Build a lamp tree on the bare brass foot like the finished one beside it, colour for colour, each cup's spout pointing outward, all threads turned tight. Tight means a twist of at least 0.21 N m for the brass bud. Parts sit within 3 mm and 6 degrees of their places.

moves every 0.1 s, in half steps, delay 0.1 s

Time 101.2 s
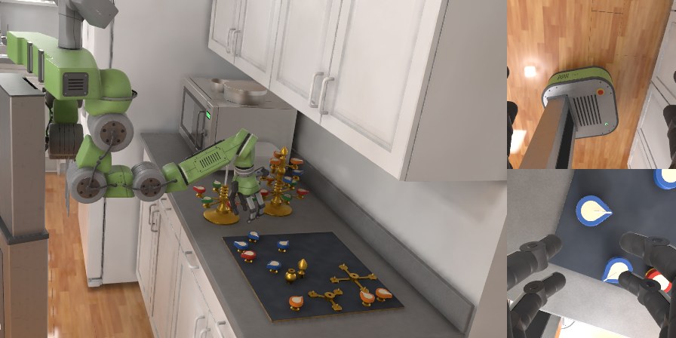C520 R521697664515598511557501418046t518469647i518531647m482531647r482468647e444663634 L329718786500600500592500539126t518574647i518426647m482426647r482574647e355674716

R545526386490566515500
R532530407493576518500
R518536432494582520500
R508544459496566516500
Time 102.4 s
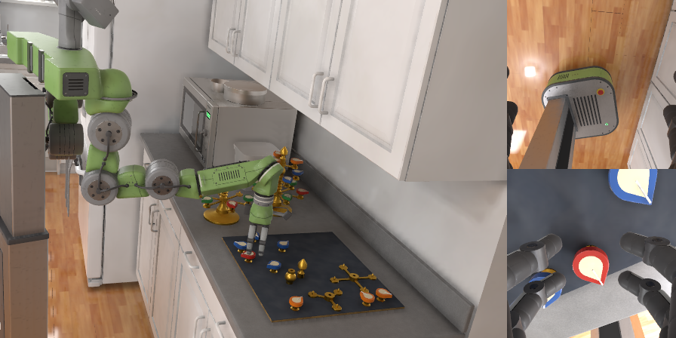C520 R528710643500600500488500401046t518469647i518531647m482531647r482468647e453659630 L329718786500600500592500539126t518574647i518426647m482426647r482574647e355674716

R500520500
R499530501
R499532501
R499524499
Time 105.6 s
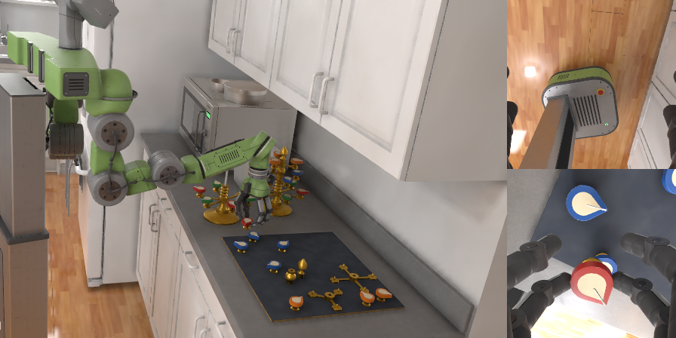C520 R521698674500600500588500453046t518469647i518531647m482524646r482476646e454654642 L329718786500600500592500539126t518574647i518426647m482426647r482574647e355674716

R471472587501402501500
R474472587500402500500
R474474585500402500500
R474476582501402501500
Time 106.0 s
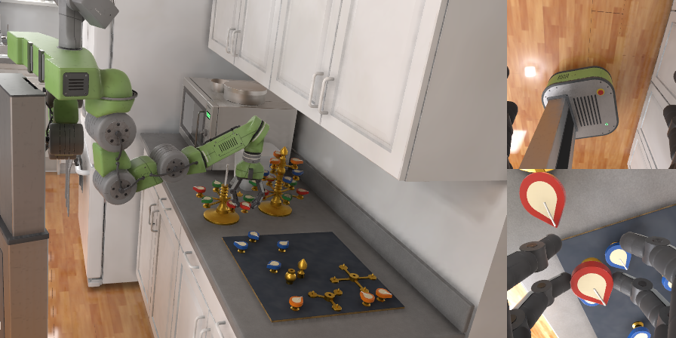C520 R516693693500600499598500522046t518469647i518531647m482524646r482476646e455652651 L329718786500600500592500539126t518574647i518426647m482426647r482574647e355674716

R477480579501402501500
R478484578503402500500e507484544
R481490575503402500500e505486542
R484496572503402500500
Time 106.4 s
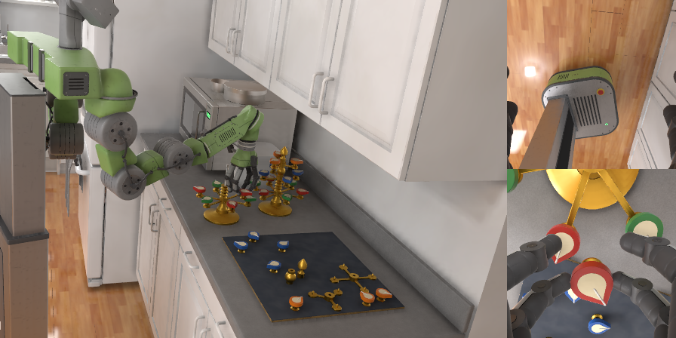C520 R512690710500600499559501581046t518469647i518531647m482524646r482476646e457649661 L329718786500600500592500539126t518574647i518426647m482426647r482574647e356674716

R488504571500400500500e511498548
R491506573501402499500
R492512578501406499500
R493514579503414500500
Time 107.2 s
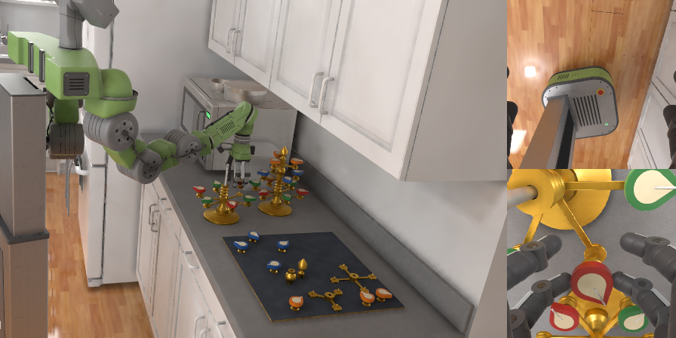C520 R508695736500600499462501592046t518469647i518531647m482524646r482476646e460649678 L329718786500600500592500539126t518574647i518426647m482426647r482574647e355674716

hold
hold
hold
hold
R500508497503500500500
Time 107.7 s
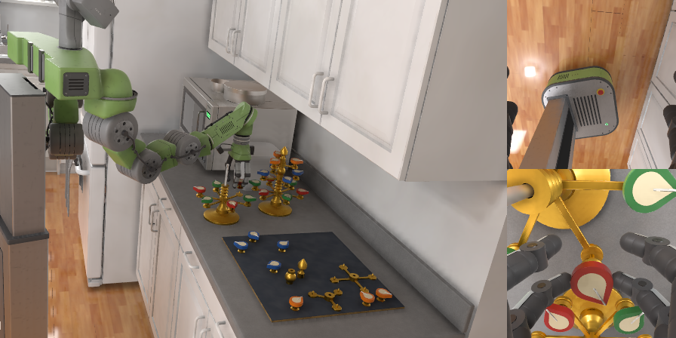C520 R508695736500600500461501592046t518469647i518531647m482524646r482476646e460649678 L329718786500600500592500539126t518574647i518426647m482426647r482574647e355674716

R499516496503498500500
R499522496
R499520496
R499518496
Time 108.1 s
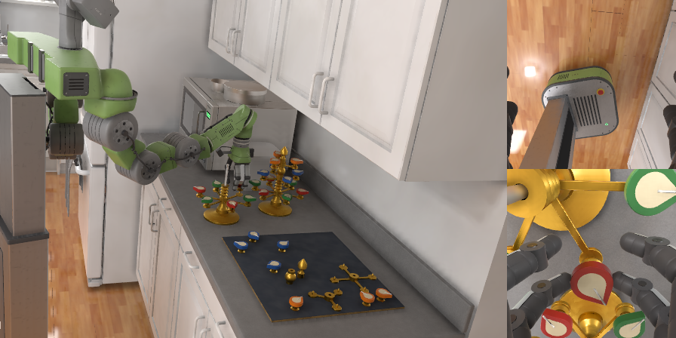C520 R508698736500600501460500592046t518469647i518531647m482524646r482476646e460652677 L329718786500600500592500539126t518574647i518426647m482426647r482574647e355674716

R500514497
R500508497
hold
hold
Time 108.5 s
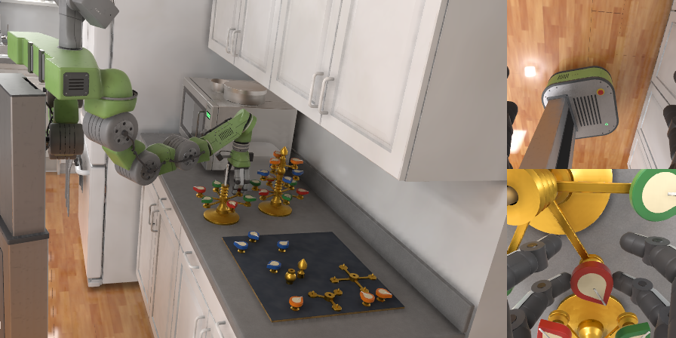C520 R508702736500600501460500592046t518469647i518531647m482524646r482476646e460654677 L329718786500600500592500539126t518574647i518426647m482426647r482574647e355674716

hold
hold
R499498496
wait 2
Rm500507500r500493500
Rm500512500r500488500
Rm500512500r500488500
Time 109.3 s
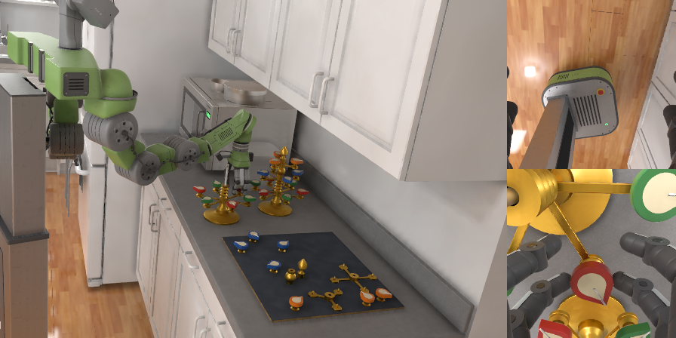C520 R508702736500600501460500592046t518469647i518531647m482528646r482472646e460654677 L329718786500600500592500539126t518574647i518426647m482426647r482574647e355674716

Rm500510500r500490500
Rm500502500r500498500
Rm500498501r500502501
Rr500504501
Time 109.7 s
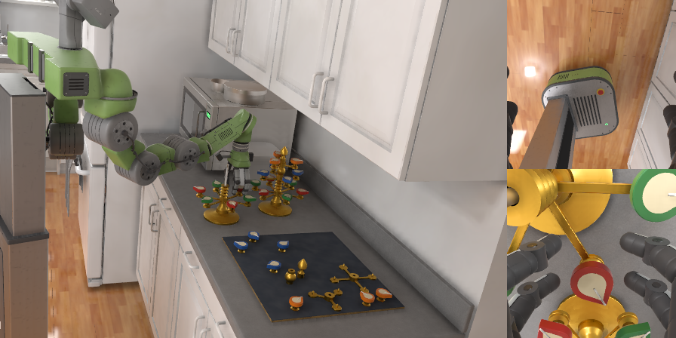C520 R508702736500600501460500592046t518469647i518531647m482536646r482464646e460654677 L329718786500600500592500539126t518574647i518426647m482426647r482574647e355674716

hold
Rm500498500
hold
hold
R501476493500502500500t500504500i500496500m500495500r500505500
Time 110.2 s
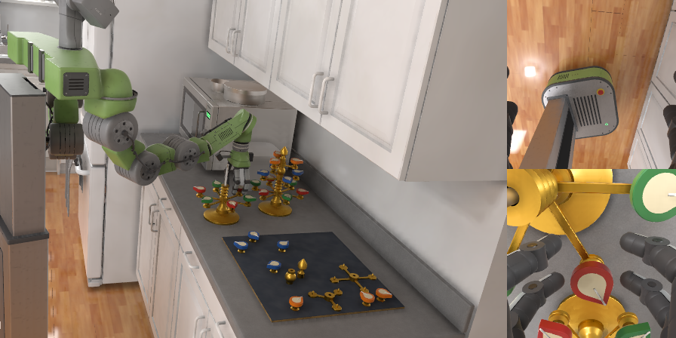C520 R508702736500600501460500592046t518469647i518531647m482533647r482467647e460654677 L329718786500600500592500539126t518574647i518426647m482426647r482574647e355674716

R503456486500508500500
R510452456501530499500m500495500r500505500
R518464424501556499500t500506498i500492498m500492498r500509498
R528478397499576499500t500501500i500499500m500498500r500501500
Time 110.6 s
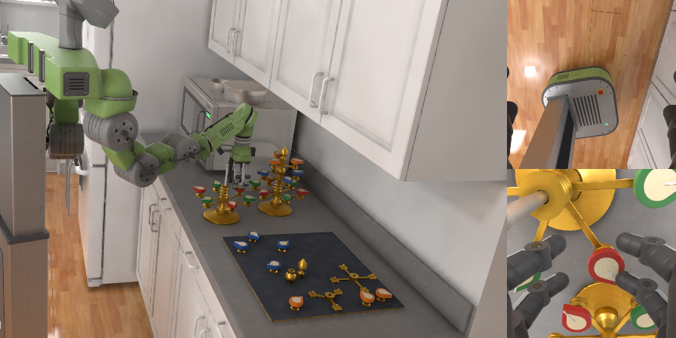C520 R510694728501600501480499598036t518474646i518526646m482527646r482474647e459651672 L329718786500600500592500539126t518574647i518426647m482426647r482574647e355674716

R535488384499588501500t500499500
R542502383500596506500i500503501e508500436
R549512387503598509500
R560522399506594514500
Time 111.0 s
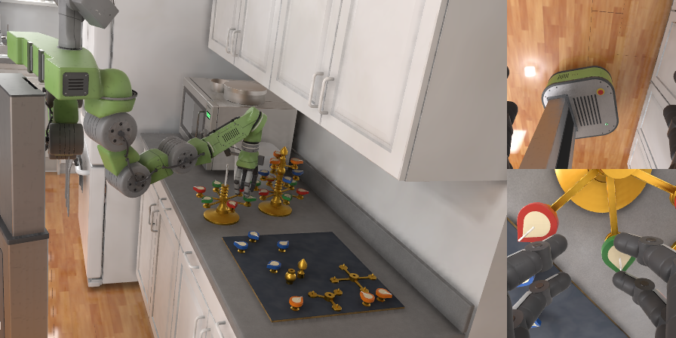C520 R519693705499600502544499590037t518473646i518526647m482526647r482473647e460650658 L329718786500600500592500539126t518574647i518426647m482426647r482574647e355674716

R572524407511590517500
R582520415517588517500
R586516419520586514500
R589512419524584510500
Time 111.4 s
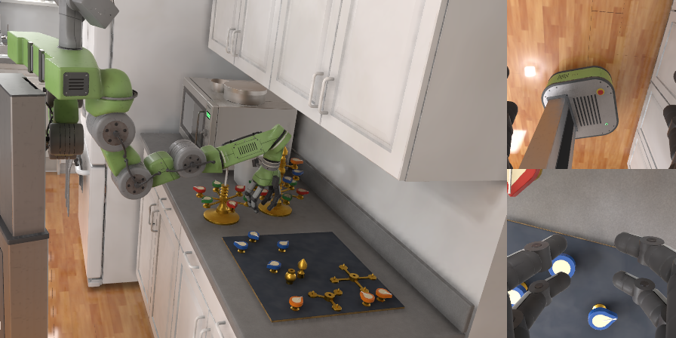C520 R535698688492598516589500545038t518473646i518527647m482526647r482473647e470647647 L329718786500600500592500539126t518574647i518426647m482426647r482574647e355674716

R589510422525584506500
R589508422527584502500
R588508425528584497500
R590508426527584493500
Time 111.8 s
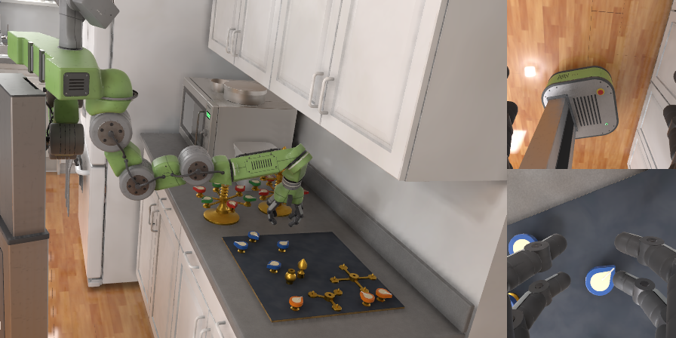C520 R554700672504593536599501485038t518473646i518527647m482526647r482473647e476649635 L329717786500600500592500539126t518574647i518426647m482426647r482574647e355674716

R591508427526584489500
R590510429523584483500
R588510430521584479500
R588508433519584476500
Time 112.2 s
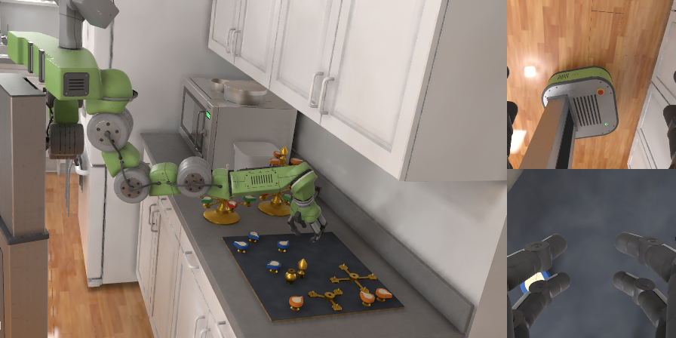C520 R572702659531586540578501437038t518473646i518527647m482526647r482473647e476653629 L329717786500600500592500539126t518574647i518426647m482426647r482574647e355674716

R588508433514584475500
R590508434512586472500
R590510437507584470500
R585514442502580470500
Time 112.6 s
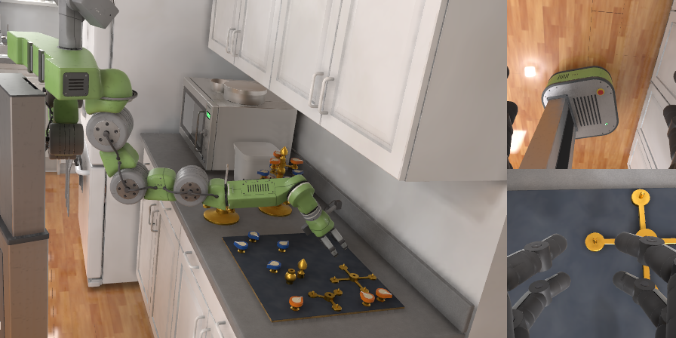C520 R594704642567573515520501402038t518473646i518527647m482527647r482473647e475660628 L329717786500600500592500539126t518574647i518426647m482426647r482574647e355674716

R577516450499572473500
R556520465496554479500
R536522479496534484500
R514516492497516491500
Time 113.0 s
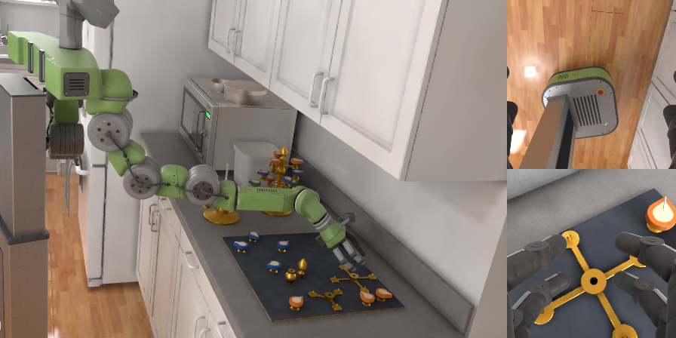C520 R607709632576563485481501402038t518473646i518527647m482527647r482473647e483660632 L329717786500600500592500539126t518574647i518426647m482426647r482574647e355674716

R503502500
hold
R497496503499500499500
R497498503
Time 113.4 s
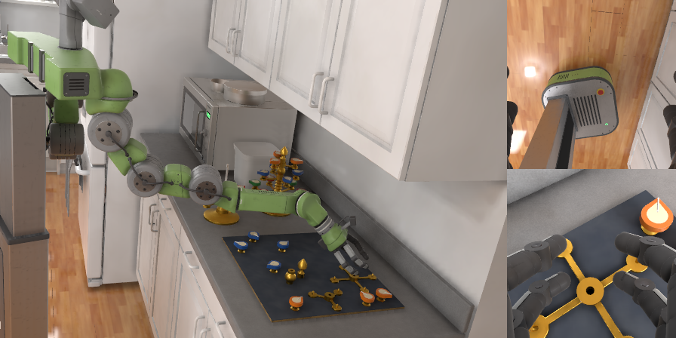C520 R608709632577562483478501402038t518473646i518527647m482527647r482473647e484660633 L329717786500600500592500539126t518574647i518426647m482426647r482574647e355674716

hold
hold
hold
hold
R496496501
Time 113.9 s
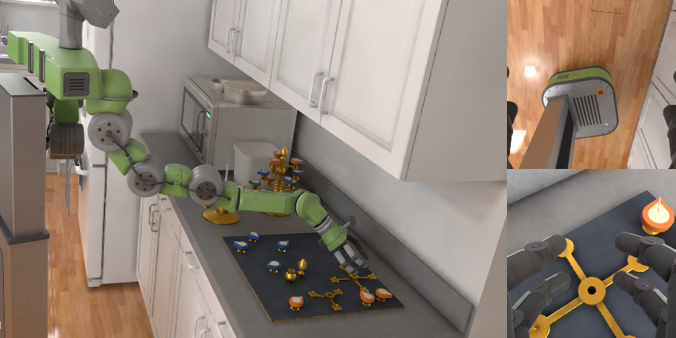C520 R608709632577562483478500402038t518473646i518527647m482527647r482473647e484660633 L329717786500600500592500539126t518574647i518426647m482426647r482574647e355674716

hold
hold
hold
R497514500
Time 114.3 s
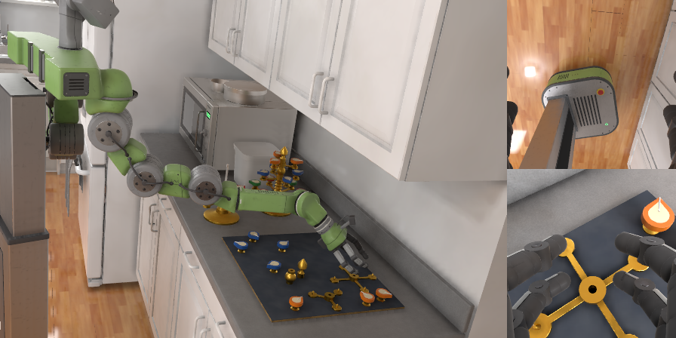C520 R608709633577562483478500402038t518473646i518527647m482527647r482473647e484660633 L329717786500600500592500539126t518574647i518426647m482426647r482574647e355674716

R494530500
R494536500
R497530500
R499518499
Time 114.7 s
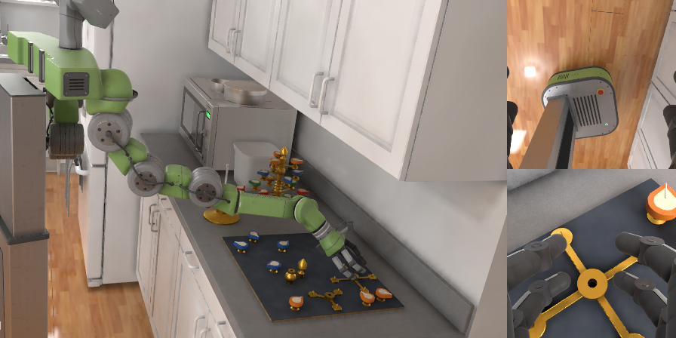C520 R607716633577562483478500402038t518473646i518527647m482527647r482473647e484662633 L329717786500600500592500539126t518574647i518426647m482426647r482574647e355674716

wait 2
R497498500
hold
Rm500491500r500509500
Rm500484496r500516496
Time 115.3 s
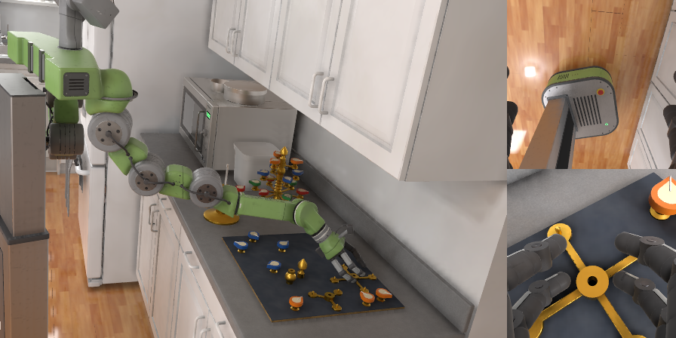C520 R608717633577562483478500402038t518473646i518527647m482526647r482473647e484662633 L329717786500600500592500539126t518574647i518426647m482426647r482574647e355674716

Rm500482494r500518494
Rm500483493r500517493
Rm500483493r500517493
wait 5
R497486500
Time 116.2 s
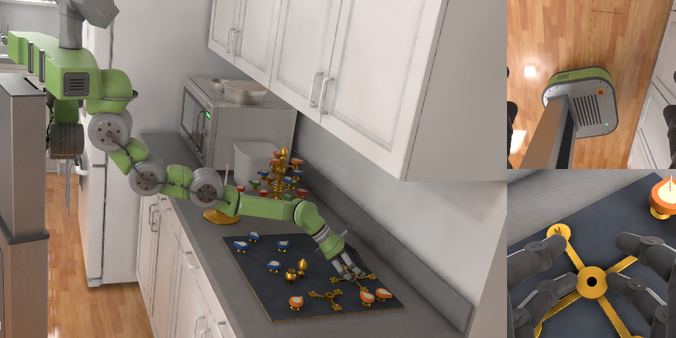C520 R608717633577562483478500402038t518473646i518527647m482519645r482481645e484662633 L329717786500600500592500539126t518574647i518426647m482426647r482574647e355674716

R496474499
R499460499
R497456500
R497468500
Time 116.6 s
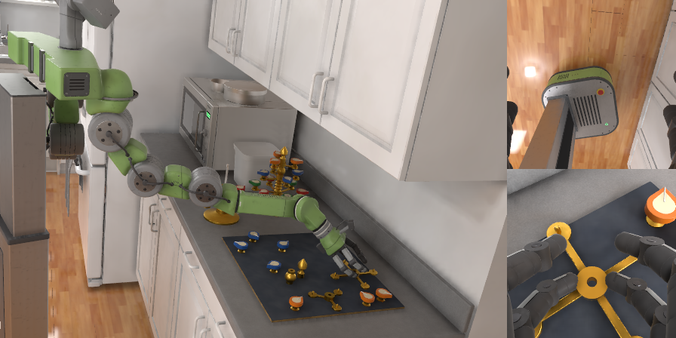C520 R608712633577562483478500402038t518473646i518527647m482519645r482481645e484661633 L329717786500600500592500539126t518574647i518426647m482426647r482574647e355674716

hold
hold
hold
R487476507500496500500
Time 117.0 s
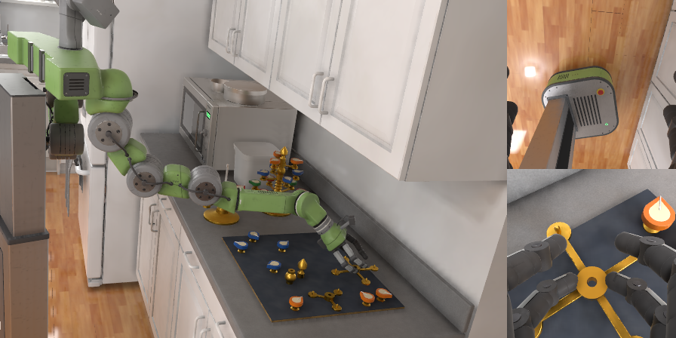C520 R608710633577562483478500402038t518473646i518527647m482519645r482481645e483661633 L329717786500600500592500539126t518574647i518426647m482426647r482574647e355674716

R473456518500490500500
R452444536500480500500
R433444552500472500500
R419446566500466500500
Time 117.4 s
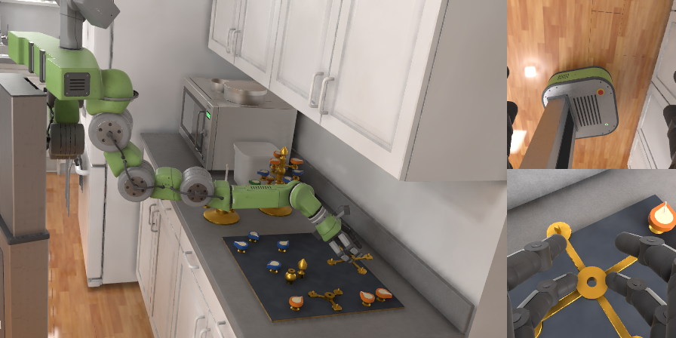C520 R601702638578562491488500401038t518473646i518527647m482519645r482481645e477662633 L329717786500600500592500539126t518574647i518426647m482426647r482574647e355674716

R412450573500462500500
R410456577500460500500
R410460577500460500500
R410462577499458501500
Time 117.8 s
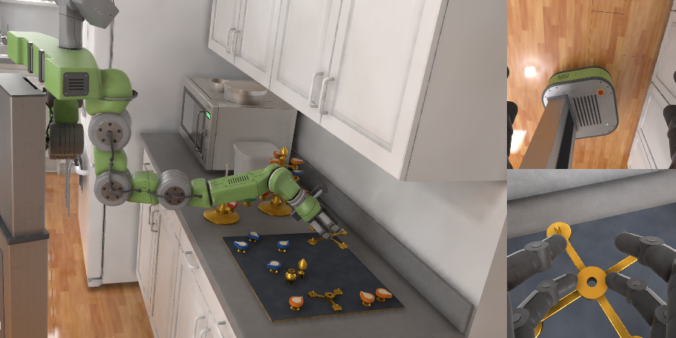C520 R581691656578561514518500402038t518473646i518527647m482519645r482481645e458667632 L329717786500600500592500539126t518574647i518426647m482426647r482574647e355674716

R410460577499458501500
R409460575500458500500
R407462577501460501500
R409462578501460501500
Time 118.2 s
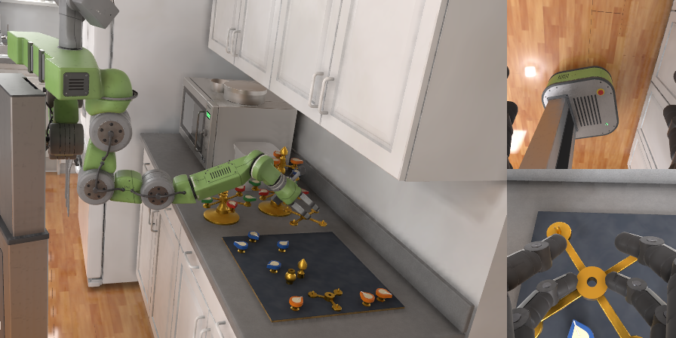C520 R562684673571562535545499411038t518473646i518527647m482519645r482481645e447668632 L329718786500600500592500539126t518574647i518426647m482426647r482574647e355674716

R410460577500458500500
R410462577499458501500
R410462577500458503500
R409460578500458503500
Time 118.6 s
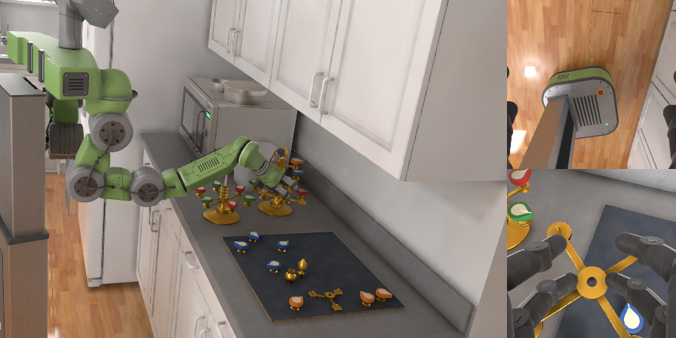C520 R544676689558562553568499427038t518473646i518527647m482519645r482481645e440666632 L329718786500600500592500539126t518574647i518426647m482426647r482574647e355674716

R410460577500458500500
R409460578500458500500
R409462578499458501500
R410462577499458501500
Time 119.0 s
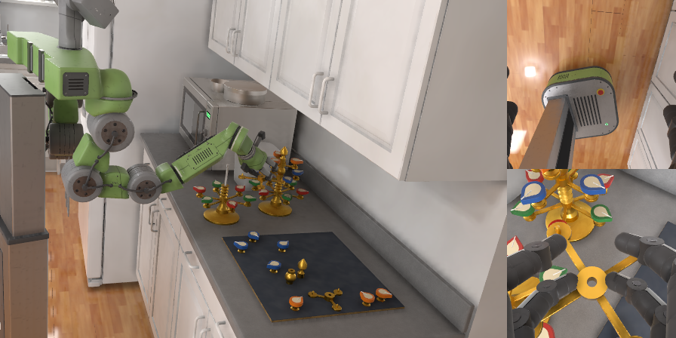C520 R525668706541563566586498449038t518473646i518527647m482519645r482481645e439665635 L329718786500600500592500539126t518574647i518426647m482426647r482574647e355674716

R412462575501458501500
R414464573501460501500
R423470567499464501500
R439486552499472501500
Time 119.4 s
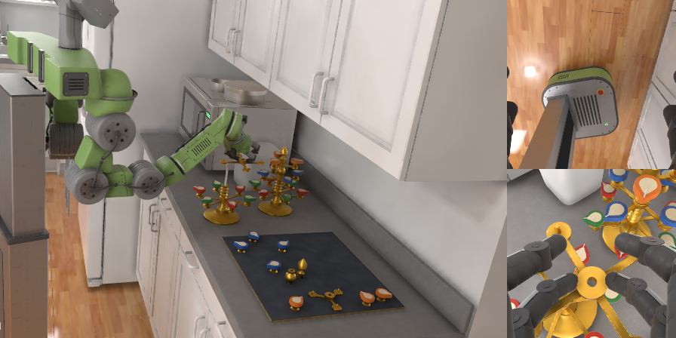C520 R510662720523563574596498471038t518473646i518527647m482519645r482481645e440664638 L329718786500600500592500539126t518574647i518426647m482426647r482574647e355674716

R456498535501480501500
R476502518
R491500503500496500500
R499498496500498500500
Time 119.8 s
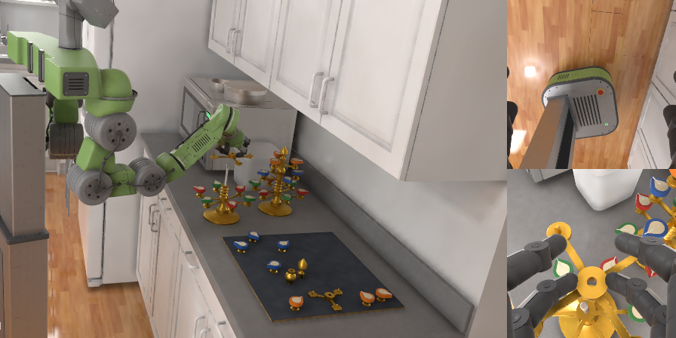C520 R502662727514563576598499482038t518473646i518527647m482519645r482481645e440663641 L329718786500600500592500539126t518574647i518426647m482426647r482574647e355674716

hold
hold
hold
hold
hold
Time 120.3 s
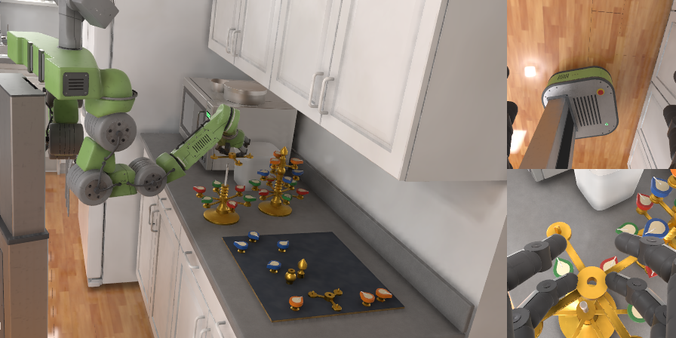C520 R502662727514563576599499483038t518473646i518527647m482519645r482481645e440663641 L329718786500600500592500539126t518574647i518426647m482426647r482574647e355674716

R499498496
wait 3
R492504489
R485512479499500499500
R483520477
R487522484
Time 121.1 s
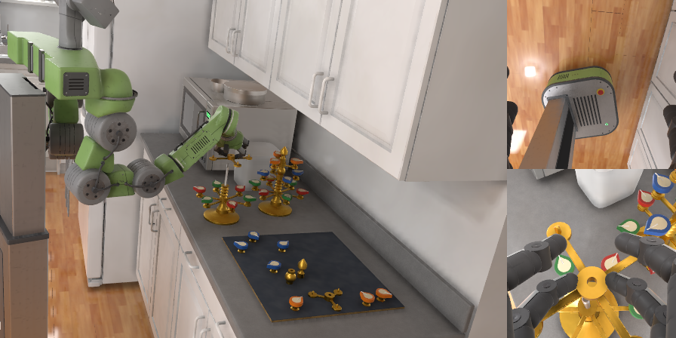C520 R500664724514564576599498483038t518473646i518527647m482519645r482481645e437665639 L329718786500600500592500539126t518574647i518426647m482426647r482574647e355674716

R492522491
R496520496
R500512497
Re517540511
